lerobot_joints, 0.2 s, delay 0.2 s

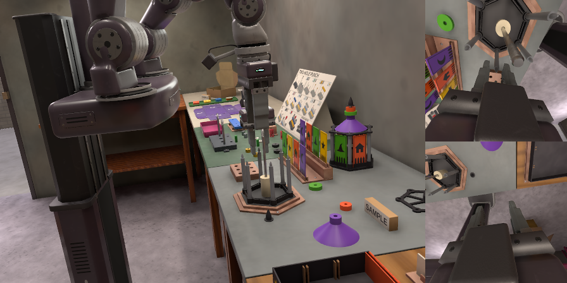R joints 8 0 37 117 0 27 -17, 334 -229 296, 0 0 -100, 14 -99 0, 52. L joints -20 42 26 107 -1 4 -63, 367 78 135, 0 0 -100, -99 -11 0, 28. Torso joints 859. Base. Camera 250 -988 475, -2 96 -27, 99 -1 -11
{"right_j1.pos": 8.4, "right_j2.pos": -0.1, "right_j3.pos": 37.0, "right_j4.pos": 116.5, "right_j5.pos": 0.3, "right_j6.pos": 26.6, "right_j7.pos": -16.9, "right_grip.pos": 55, "left_j1.pos": -20.0, "left_j2.pos": 42.5, "left_j3.pos": 26.0, "left_j4.pos": 106.9, "left_j5.pos": -0.7, "left_j6.pos": 4.5, "left_j7.pos": -63.0, "left_grip.pos": 30, "t1.pos": 859.3, "forward.pos": 0.0, "left.pos": 0.0, "turn_left.pos": 0.0}

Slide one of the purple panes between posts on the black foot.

{"right_j1.pos": 8.4, "right_j2.pos": 0.2, "right_j3.pos": 37.0, "right_j4.pos": 116.3, "right_j5.pos": 0.3, "right_j6.pos": 26.7, "right_j7.pos": -16.8, "right_grip.pos": 55, "left_j1.pos": -14.7, "left_j2.pos": 39.2, "left_j3.pos": 20.3, "left_j4.pos": 103.7, "left_j5.pos": -0.1, "left_j6.pos": 16.9, "left_j7.pos": -68.9, "left_grip.pos": 27, "t1.pos": 859.2, "forward.pos": 0.0, "left.pos": -0.1, "turn_left.pos": 0.0}
